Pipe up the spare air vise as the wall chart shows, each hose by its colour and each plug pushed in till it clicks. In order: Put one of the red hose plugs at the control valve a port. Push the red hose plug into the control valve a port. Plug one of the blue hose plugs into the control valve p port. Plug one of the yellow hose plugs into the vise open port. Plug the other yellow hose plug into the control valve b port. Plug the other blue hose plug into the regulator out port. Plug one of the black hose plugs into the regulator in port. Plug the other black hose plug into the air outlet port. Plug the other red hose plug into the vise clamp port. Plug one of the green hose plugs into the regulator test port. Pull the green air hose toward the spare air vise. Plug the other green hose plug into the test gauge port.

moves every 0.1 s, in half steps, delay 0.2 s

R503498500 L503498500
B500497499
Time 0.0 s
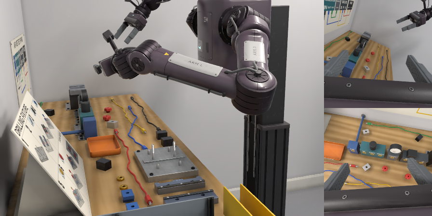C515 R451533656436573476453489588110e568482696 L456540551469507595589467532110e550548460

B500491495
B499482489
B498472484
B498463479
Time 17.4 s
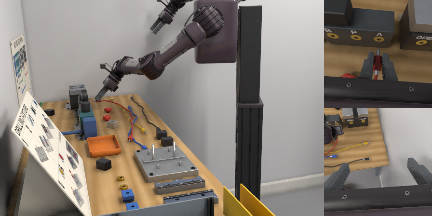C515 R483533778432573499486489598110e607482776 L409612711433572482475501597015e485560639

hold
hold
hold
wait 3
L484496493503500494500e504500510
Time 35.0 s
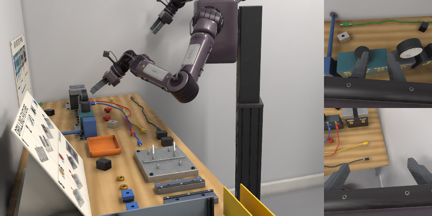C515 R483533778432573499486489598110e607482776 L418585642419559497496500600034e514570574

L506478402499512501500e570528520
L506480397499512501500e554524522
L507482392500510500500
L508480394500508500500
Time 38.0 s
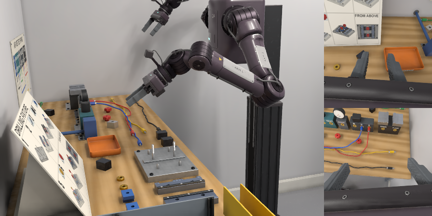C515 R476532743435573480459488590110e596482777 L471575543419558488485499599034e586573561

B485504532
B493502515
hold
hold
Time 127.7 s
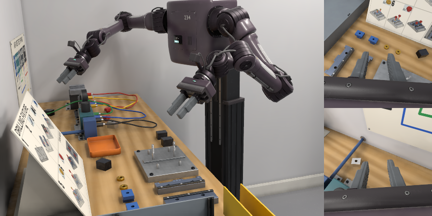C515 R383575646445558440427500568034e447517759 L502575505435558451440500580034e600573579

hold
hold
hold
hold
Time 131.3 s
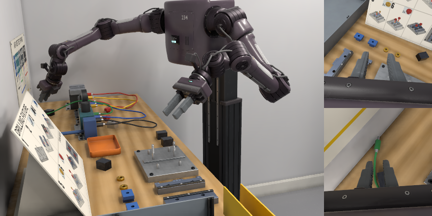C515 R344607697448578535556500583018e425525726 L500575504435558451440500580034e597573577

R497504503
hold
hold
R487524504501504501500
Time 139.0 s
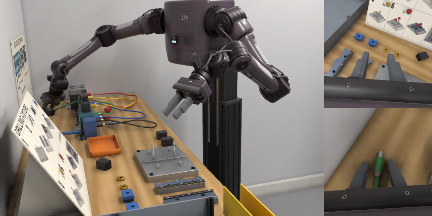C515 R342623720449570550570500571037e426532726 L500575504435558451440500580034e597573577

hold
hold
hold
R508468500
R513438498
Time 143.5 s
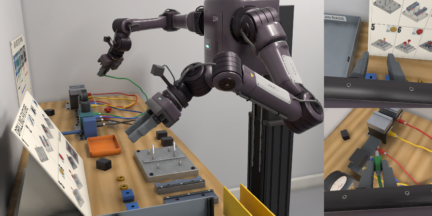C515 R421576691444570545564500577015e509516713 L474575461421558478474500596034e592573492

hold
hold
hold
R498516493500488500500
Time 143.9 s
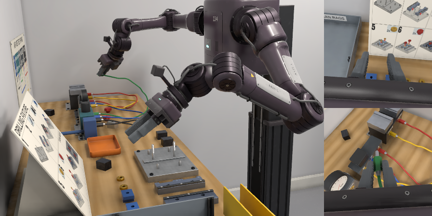C515 R421575690444569546563500577015e509516713 L474575460421558478473500596034e592573492

R498534484500474500500
R501534482500468500500
R505528477499464501500
R507524476499462501500
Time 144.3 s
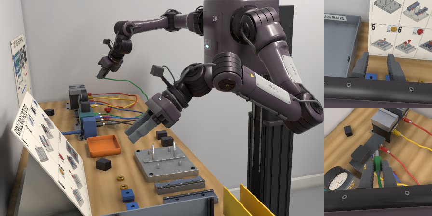C515 R420579688441570541556500583015e513517714 L474575460421558479473500596034e592573492

R508522474499462501500
R508520474500460500500
R508520474500460500500
R511520474499462501500
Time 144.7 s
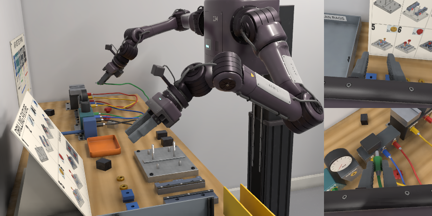C515 R421585684432570523532500595015e524516718 L474575460421558479473500596034e592573492

R514520474499462501500
R512520473500462500500
R510522473500462500500
R508530474500464500500
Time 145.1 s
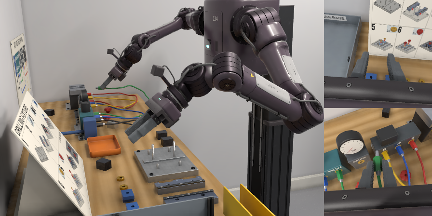C515 R423590678428570503504500600015e531515720 L474575460421558478473500596034e592573492

R507538473499466501500
R497558469499478501500
R487576470
R483572478
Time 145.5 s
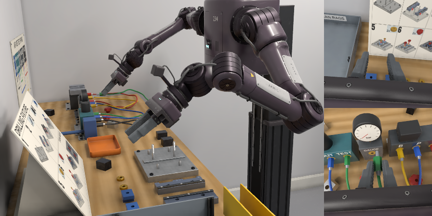C515 R425597672430569483476500597015e531514720 L474575460421558478473500596034e592573492

R484552487
R491526494
hold
hold
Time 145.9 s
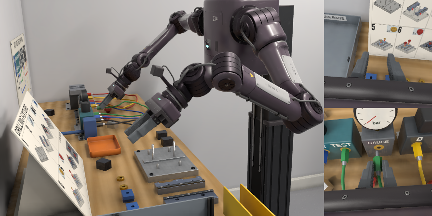C515 R421612667431569481473500596015e520519717 L474575460421558478473500596034e592573492

hold
R503500500
R500500500
R497500503500502497500
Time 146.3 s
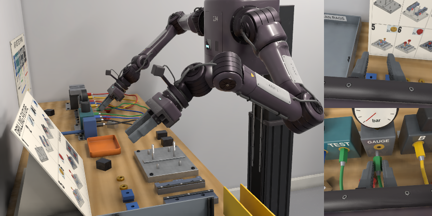C515 R420613667430569481473500596015e519519717 L474575460421558478473500596034e592573492

R493498504501502496500
R486498500
R479498496
R476498493
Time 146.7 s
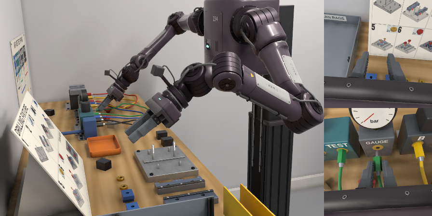C515 R419613668432571482474500597015e518520716 L474575460421558478473500596034e592573492

R474498492
R469496492500500500500
R465494491500502500500
R466494492500502500500
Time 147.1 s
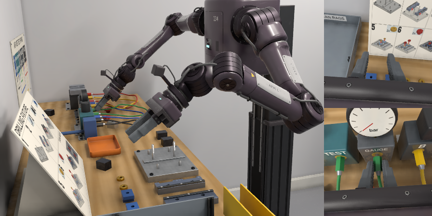C515 R416613667432571482474500597015e515521715 L475575460421558479474500596034e592573492

R476494493500500500500
R491496497499500504500
R509498503
R511498503499500507500
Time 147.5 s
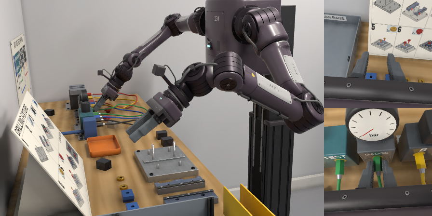C515 R414613667435574483474500597015e513522714 L475575460421558479474500596034e591573492

R511498500
hold
hold
R508496500500500500513
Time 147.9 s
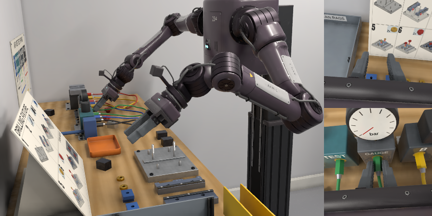C515 R414613667432572482474500597015e514521715 L474575460421558478473500596034e592573492

hold
hold
hold
hold
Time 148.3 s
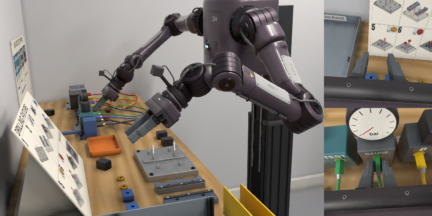C515 R414613667432572483475500597019e515521715 L474575460421558478473500596034e592573492

hold
R501500499
R507484501
R516464504500500500540
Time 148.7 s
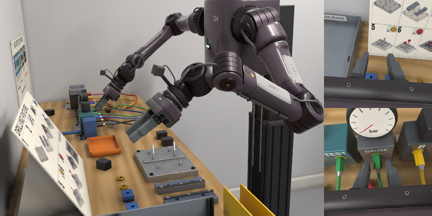C515 R416613667432572483475500597028e515521715 L474575460421558479474500596034e592573492

R527442507500500500540
R535426509500500500540
R540418511500500500540e564482517
R541414509500500500540e570488515
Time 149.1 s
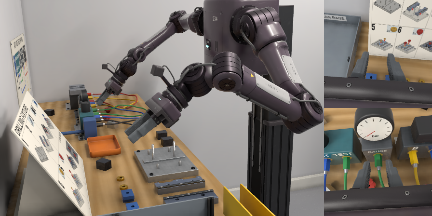C515 R419604668433572483475500597028e521518717 L474575460421558478473500596034e592573492

R541414509500500500530
R541414509
R541422509
R535430509
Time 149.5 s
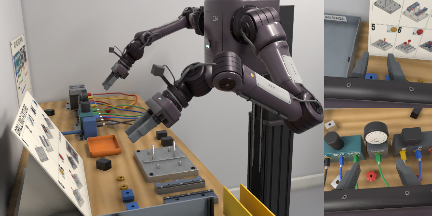C515 R428585670432571483475500597070e536514720 L474575460421558478473500596034e592573492

R521456507
R507484501
hold
hold
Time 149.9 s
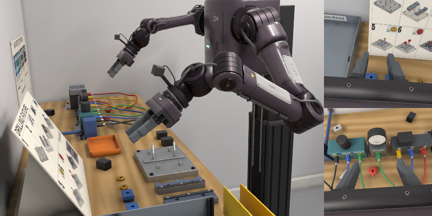C515 R434573672432571483475500597070e546513721 L475575460421558478473500596034e592573492

hold
hold
hold
R501496501
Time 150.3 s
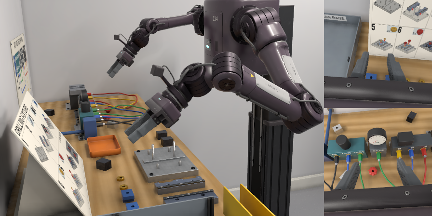C515 R434574672433572483475500597070e546513721 L474575460421558478473500596034e591573492

R501498501
hold
hold
hold
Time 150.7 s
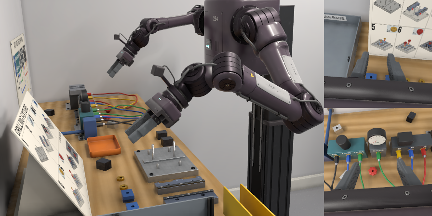C515 R434573672433572483475500597070e546513721 L474575460421558478473500596034e592573492

hold
hold
hold
hold
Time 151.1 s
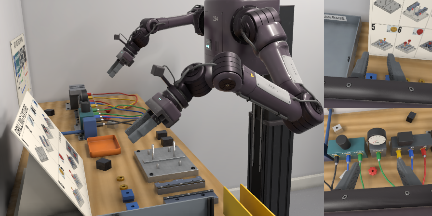C515 R434573672432572483475500597070e546513721 L474575460421558478473500596034e592573492

hold
hold
hold
hold
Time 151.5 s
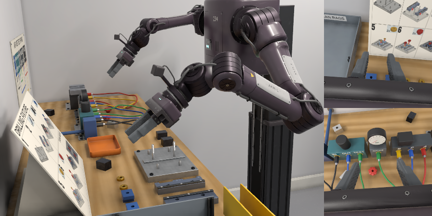C515 R434573672432572483475500597070e546513721 L474575460421558478473500596034e592573492

done
